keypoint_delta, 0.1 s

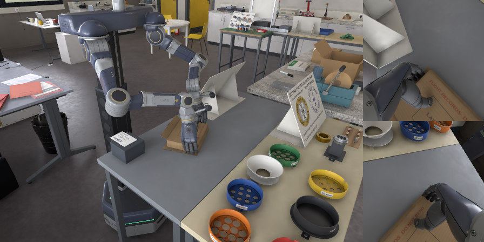R 73 692 963, 20 90 39, -3 41 -91, 63, tips 15 7 124, 21 84 125, 4 86 125, -12 86 122, -28 88 110. L 108 692 1148, -12 90 -42, -50 -42 -75, 63, tips 14 -7 124, 21 -85 125, 4 -86 125, -13 -86 122, -27 -85 110. Base. Camera 730, 0 50 86, 100 -1 0

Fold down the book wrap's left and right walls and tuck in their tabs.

R502502499499503496500499503t498503500i501500500m500500500r500500500l500500500 L502502498504504505500498499t501498500i500501500m500500500r500500500l500497499 B500500500
